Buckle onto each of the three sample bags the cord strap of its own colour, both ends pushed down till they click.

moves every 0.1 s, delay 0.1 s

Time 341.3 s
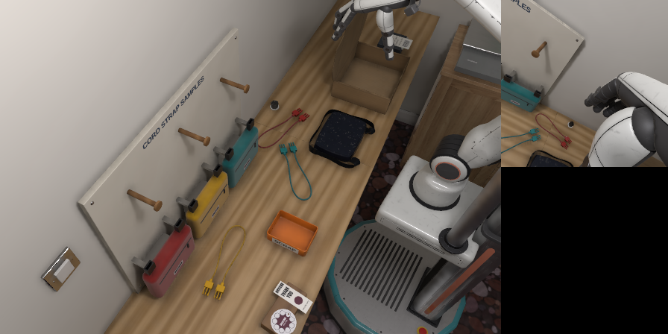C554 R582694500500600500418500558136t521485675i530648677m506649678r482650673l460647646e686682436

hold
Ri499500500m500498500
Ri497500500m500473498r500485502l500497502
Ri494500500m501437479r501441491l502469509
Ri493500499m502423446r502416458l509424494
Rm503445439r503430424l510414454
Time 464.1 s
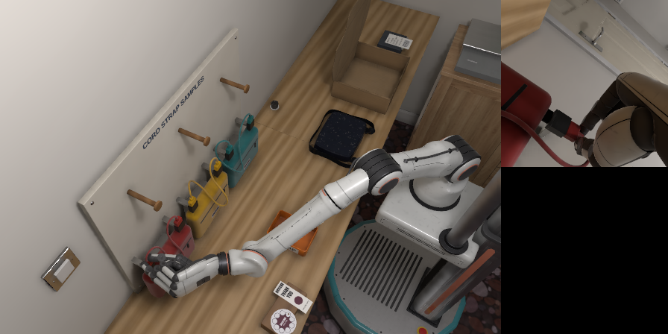C554 R432783376411498546454497411000t518558674i522583680m509562591r486559580l469559573e587732417

R501514504
R499507502
R498501500
R498496499
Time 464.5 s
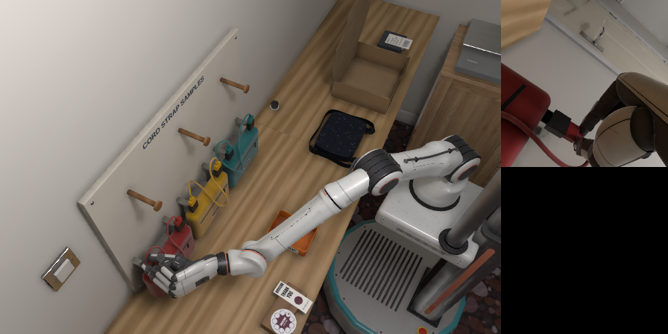C554 R431783376412500547453498412000t519556675i522581680m509564589r485560580l469559572e587732416

R499495500
hold
R500496502
hold
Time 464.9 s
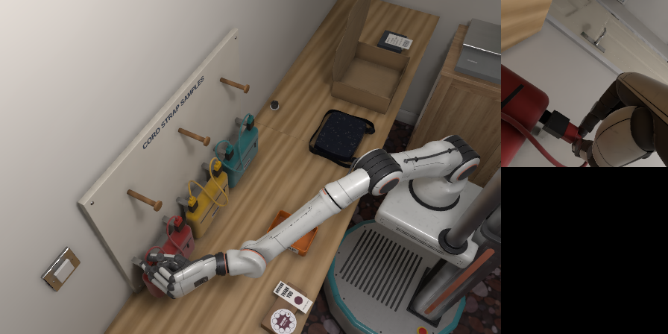C554 R431782375412501547453499412000t521554675i523578680m509564589r485560580l469559572e587732416

hold
R501496501t504527490i506466485m500500501l500500501
R502496500t502506497i502490495m500500503r500499502l501499502
R510494496t501481501i499519499m500499508r500497509l501498506
R520491491t500472502i499527499m500498509r500497512l501498507
R533490483t499471502i497532499l501498505
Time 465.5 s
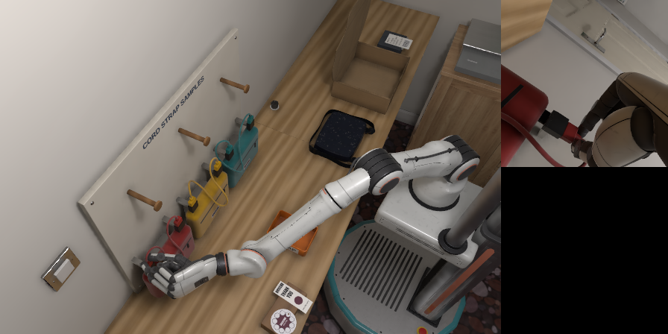C554 R432782375412501547453499412000t522551675i524580678m509564593r486559583l469558575e588730416

R541491478t499486500i498516499m500500503r500500506l500500502
R544490476i499504500m500500507l500500502
R544489477t500501500l500500502
R538491481l501500502
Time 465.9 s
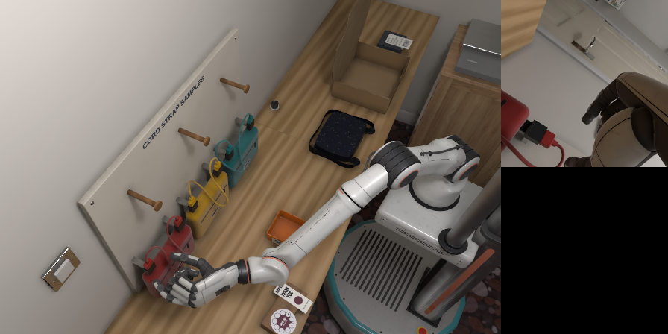C554 R448778366411501546454499411039t521525677i521609678m509562601r486557593l469557580e596719413

R531493485l501500502
R523495489l501500502
R516496492
R509498496l501499501
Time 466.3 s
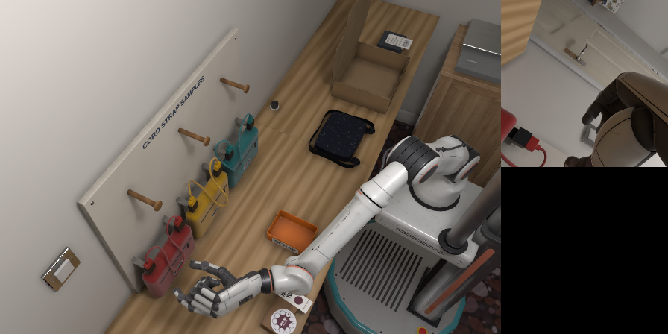C554 R461774359411501546454499411038t521526677i521608678m509562605r486557594l469557583e604712411

hold
hold
Rl500500501
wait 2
R505501513t500507500i500494500
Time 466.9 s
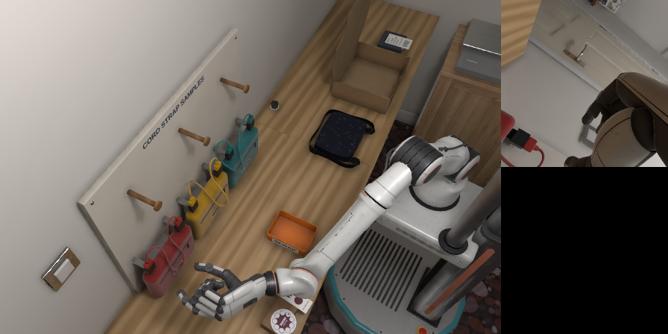C554 R463774358412501547453500412038t521526677i521608678m509562605r486557594l470556585e605711410

R510503528t500513500i500488500
R515505544t500513500i500487500
R517507553t501504499i501495499r500500499l501500500
R513508560501501499500t501514496i502485496m500500497r500500497l501500497
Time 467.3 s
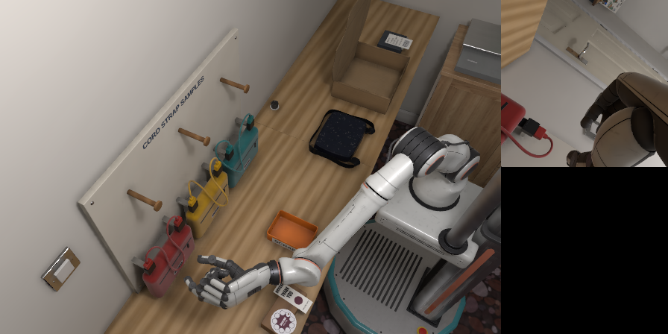C554 R467776369412501547453499412022t521537677i521598678m509562605r486557594l469556585e607706415

R505506561t500499500i500498500m499500500r500500499l501500500
R494503553t501511498i501489498m500500498r500500498l500500499
R486501542500501501500t502519494i503481494m500500496r500501496l500501497
R485499528t500499500i499500500m500500501r500500501l500500501
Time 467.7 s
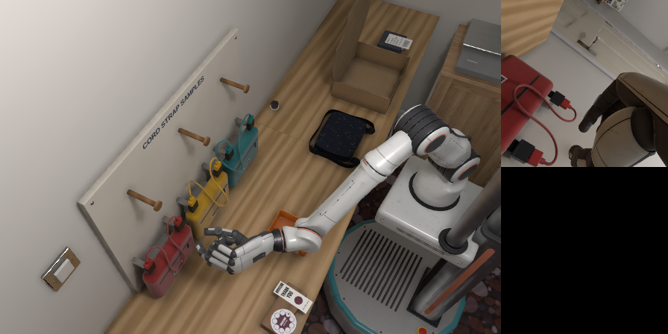C554 R469779393411501546454501411012t522543676i522590677m509562604r486557593l470556584e607700426

R489500519t499490503i498511503
R495499509l500500502
Rm500500501l501500501
hold
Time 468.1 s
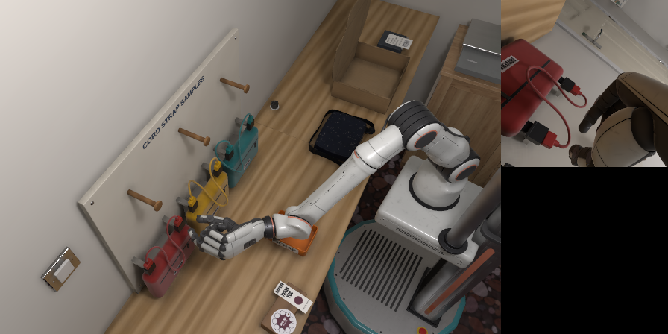C554 R463779402412500547453500412013t522542676i522590677m509562605r486557593l469556584e605701429

hold
hold
R497499503
R491500507
R485502510499500500500
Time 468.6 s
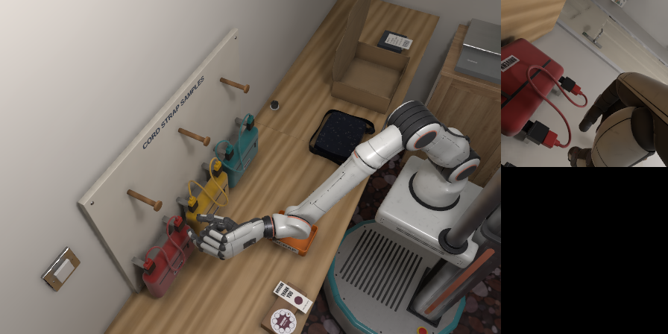C554 R463779402412500547453500412015t522541677i522592678m509562605r486557594l470556585e604701430

R482502512
R480502513
R480503513
R485502510
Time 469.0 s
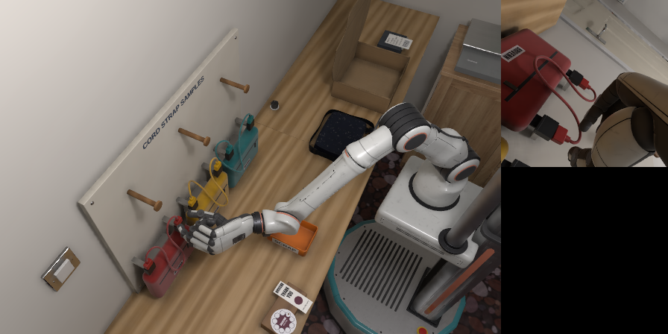C554 R455780407412501548452500412015t522541677i522592678m509562605r486557594l470556585e600705431

R490501508
R495499504
hold
hold
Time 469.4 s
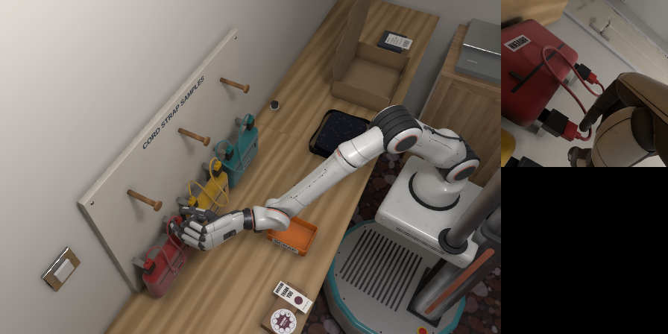C554 R449782410412501547453500412015t522541677i522592678m509562605r486557594l470556585e596708432

hold
R502498500
hold
R502498499
hold
Rm499500500
hold
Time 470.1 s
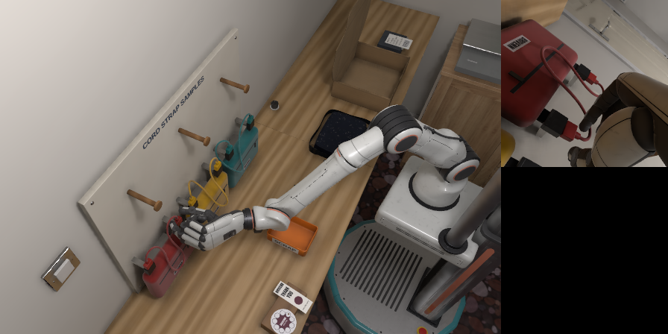C554 R449781410412501547453499412015t522541677i522592678m509562605r486557594l470556585e596708432

hold
Rt500505500i501497500
hold
Rt500505500
Rt499504500i500497500
Rt499504500
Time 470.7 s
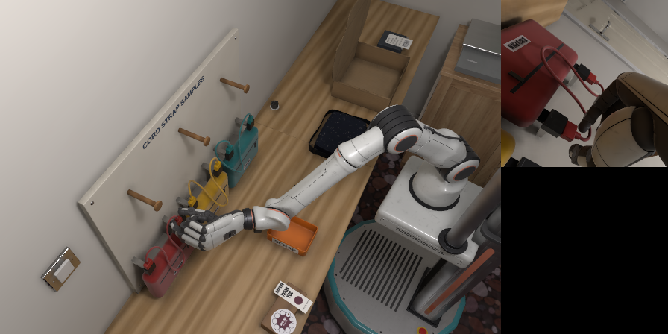C554 R449781410412501547453499412009t522545677i523589678m508562605r486557594l470556585e596708432

Rt500504500i500497500
Rt500504500i500497500m499500500
Rt500504500i500497500
Rt500504500i500497500
